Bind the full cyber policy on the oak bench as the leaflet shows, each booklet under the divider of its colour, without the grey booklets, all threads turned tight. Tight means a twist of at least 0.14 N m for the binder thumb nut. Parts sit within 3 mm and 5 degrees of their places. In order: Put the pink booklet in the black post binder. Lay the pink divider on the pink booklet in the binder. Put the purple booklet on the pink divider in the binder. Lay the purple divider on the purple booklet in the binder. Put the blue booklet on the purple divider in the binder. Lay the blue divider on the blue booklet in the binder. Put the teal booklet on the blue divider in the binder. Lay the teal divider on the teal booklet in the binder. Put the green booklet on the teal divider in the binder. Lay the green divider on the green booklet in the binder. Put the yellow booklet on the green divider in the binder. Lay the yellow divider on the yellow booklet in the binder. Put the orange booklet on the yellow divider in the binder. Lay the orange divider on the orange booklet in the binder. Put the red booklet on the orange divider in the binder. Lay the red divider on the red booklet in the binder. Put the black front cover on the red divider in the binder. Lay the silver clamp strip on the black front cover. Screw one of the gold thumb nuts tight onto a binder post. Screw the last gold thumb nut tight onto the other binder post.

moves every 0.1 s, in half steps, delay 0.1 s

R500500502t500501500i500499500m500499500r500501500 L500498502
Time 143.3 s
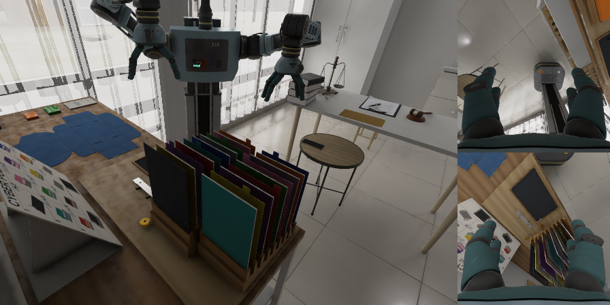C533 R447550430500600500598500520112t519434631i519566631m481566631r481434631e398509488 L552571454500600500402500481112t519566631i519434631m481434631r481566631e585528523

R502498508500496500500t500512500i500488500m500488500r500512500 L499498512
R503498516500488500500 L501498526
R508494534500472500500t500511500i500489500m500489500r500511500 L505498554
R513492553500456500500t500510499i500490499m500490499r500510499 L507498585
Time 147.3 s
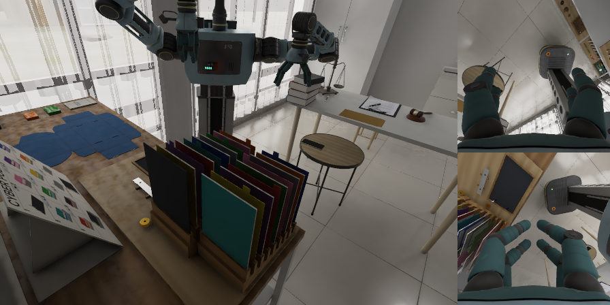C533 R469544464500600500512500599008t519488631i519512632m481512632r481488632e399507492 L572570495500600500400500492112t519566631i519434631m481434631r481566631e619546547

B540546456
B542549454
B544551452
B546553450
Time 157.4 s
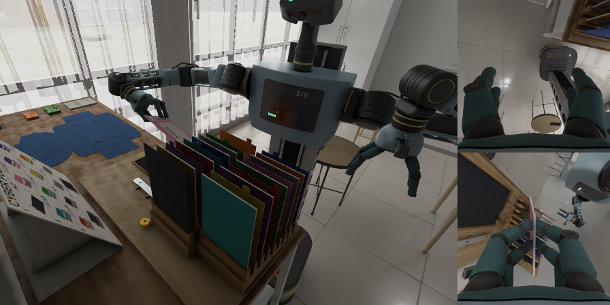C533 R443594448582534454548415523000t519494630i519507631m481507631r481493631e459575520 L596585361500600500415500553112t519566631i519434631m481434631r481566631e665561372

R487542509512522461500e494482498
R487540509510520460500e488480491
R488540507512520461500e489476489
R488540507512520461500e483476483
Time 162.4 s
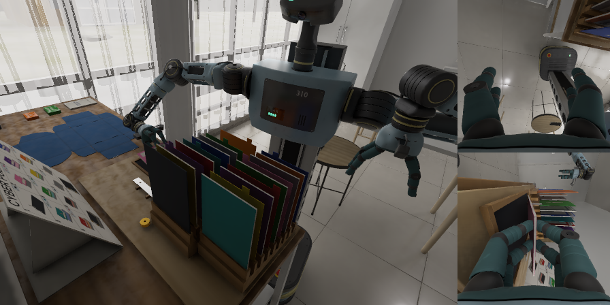C533 R437629456572509431507400494000t519494630i519508631m481507631r481494631e449569508 L596585361500600500415500553112t519566631i519434631m481434631r481566631e665561372

Rt500505498i500489495m500490495r500510496
Rt500499500i500501500m500501500r500499500
Rt500497500i500503500m500503500r500497500
Rt500496500m500503500r500496500
Ri500501499
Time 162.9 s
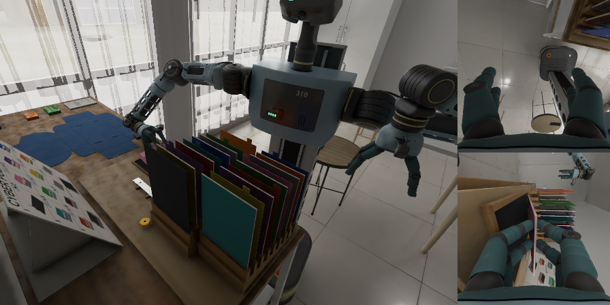C533 R437629456572509431507400494002t519493630i519511632m481510632r481491631e449570507 L596585361500600500415500553112t519566631i519434631m481434631r481566631e665561372

Rm500501499
hold
R504502500498500500500t500496501
R504502500502500504500
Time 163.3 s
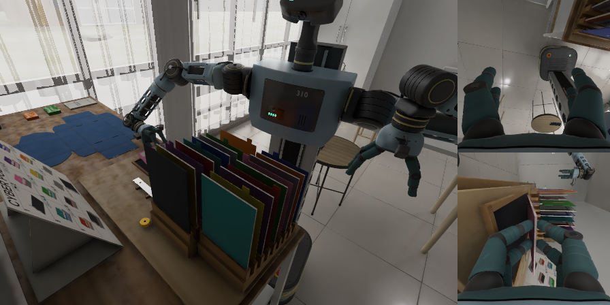C533 R437629456572509431507400494003t519492630i519512631m481511631r481490631e449569508 L596585361500600500415500553112t519566631i519434631m481434631r481566631e665561372

R504504498508500508500
R504506498515498517500t500495500
R504506498523498525500r500498499e524480539 Le500500498
R506508498528498532500
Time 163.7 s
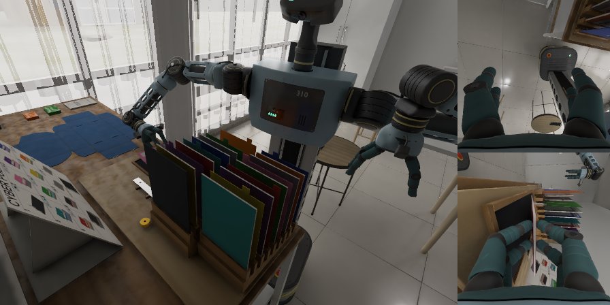C533 R437629455571519432514402488004t519491630i519512631m481512631r481489631e451569511 L596585361500600500415500553112t519566631i519434631m481434631r481566631e665561372

R506508498532498534500t500496501r500499500
R504506498532498534500t500495502i500499500
R498504502530498532500t500501500i500494498m500495498r500505499
R485502511525498525500t500507498i500488496m500489496r500511496
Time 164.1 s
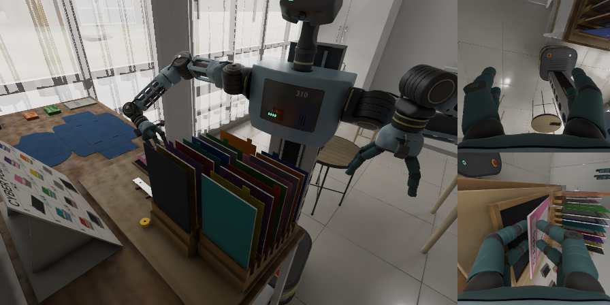C533 R438632455566545440533411470008t519486631i519511631m481512630r481488631e457564518 L596585361500600500415500553112t519566631i519434631m481434631r481566631e665561372

R475500523517498517500t500510496i500486494m500486494r500515494
R464492532507498510500t500507497i500490495m500491496r500511495
R462478534t500503499i500494497m500495498r500507497
R479456517500492508500i500498499m500498500r500504499
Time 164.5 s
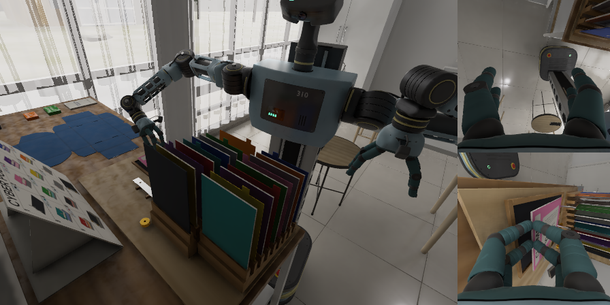C533 R433631459561557445543418462000t519492629i519505628m481505628r481493629e458563520 L596585361500600500415500553112t519566631i519434631m481434631r481566631e665561372

R504434492499484514500t500496502i500507503m500507503r500495502
R532420462499472524500r500495502e519496521
R549414443498462530500i500506502
R558412431498458534500
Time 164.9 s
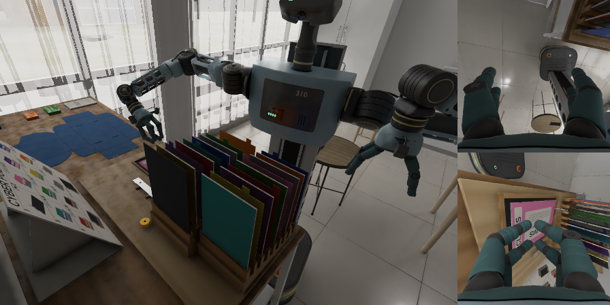C533 R434620457561563452555423468004t519489630i519510631m481510631r481490631e461561523 L596585361500600500415500553112t519566631i519434631m481434631r481566631e665561372

R560414427496456536500
R562416427496456536500
R564416427496454536500
R564416427496454536500
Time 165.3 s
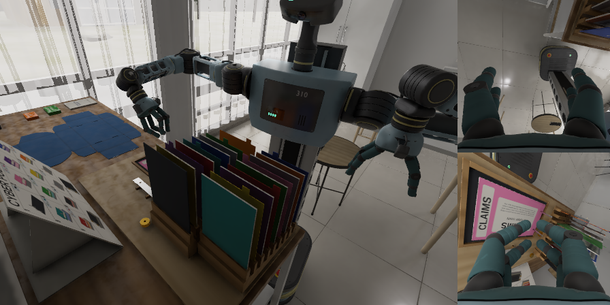C533 R444606444556576467577438486007t519488631i519512631m481512631r481488631e461561523 L596585361500600500415500553112t519566631i519434631m481434631r481566631e665561372

R564416427496456534500
R564416427496456534500
R564416427496456534500
R564416427496456536500
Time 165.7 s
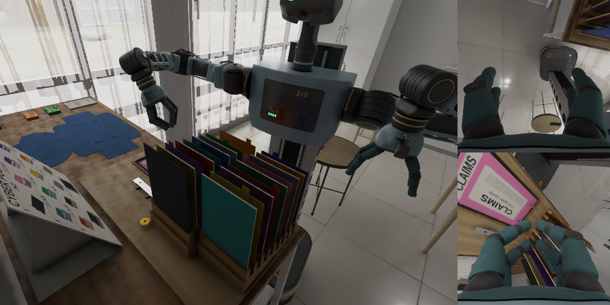C533 R455591431545587480590457510007t519488631i519512631m481512631r481488631e454561515 L596585361500600500415500553112t519566631i519434631m481434631r481566631e665561372

R564418427496456536500
R564418427498454536500e455474369
R566418427498456534500e466464360
R572426424498458534500e480454357
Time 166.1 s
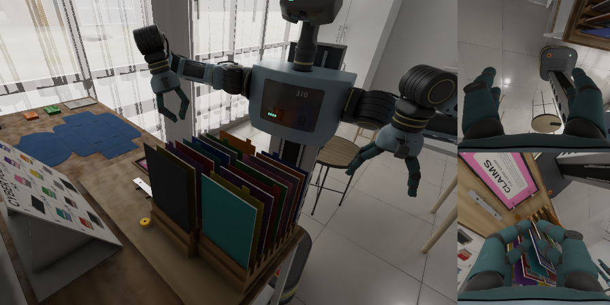C533 R465577418528595489591477535007t519488631i519512631m481512631r481488631e444560495 L596585361500600500415500553112t519566631i519434631m481434631r481566631e665561372

R582442420496462530500e497444362
R593464411497468524500e513438367
R605482406499474520500e527434373
R612496400499478516500e543428376
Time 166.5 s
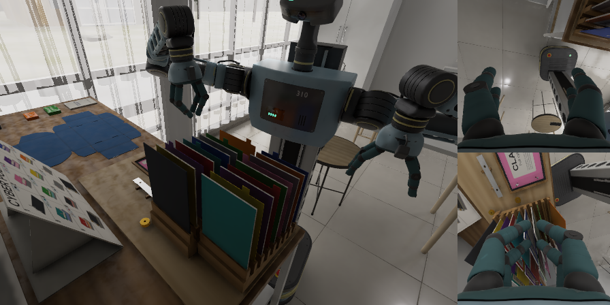C533 R479567404512599493583494555007t519488631i519512631m481512631r481488631e442551471 L596585361500600500415500553112t519566631i519434631m481434631r481566631e665561372

R616502398497480516500e557434377
R616506396497480516500e571446376
R618506396497482516500
R618508398497482514500
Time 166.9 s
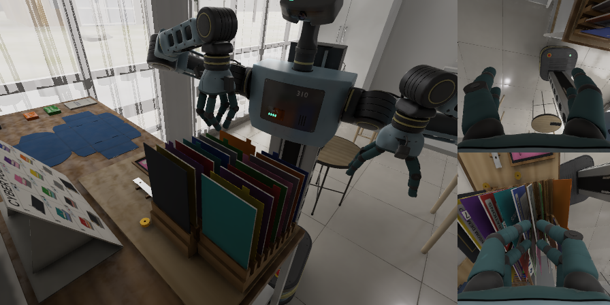C533 R499567385502600494576502565007t519488631i519512631m481512631r481488631e451539448 L596585361500600500415500553112t519566631i519434631m481434631r481566631e665561372

R613510402495482514500
R599524413495484510500
R582540428496488508500
R555554451
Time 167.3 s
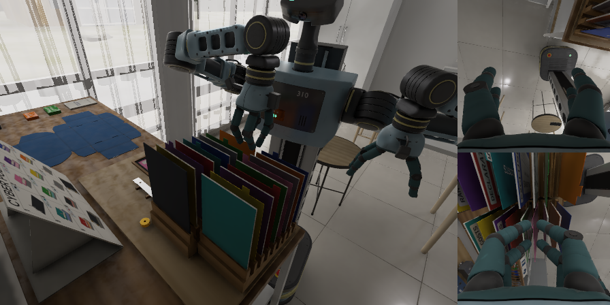C533 R518570368494600494568508573007t519488631i519512631m481512631r481488631e469534428 L597586361500600500415500553112t519566631i519434631m481434631r481566631e665561372

R532558470
R515554487
R504544496
R500530502
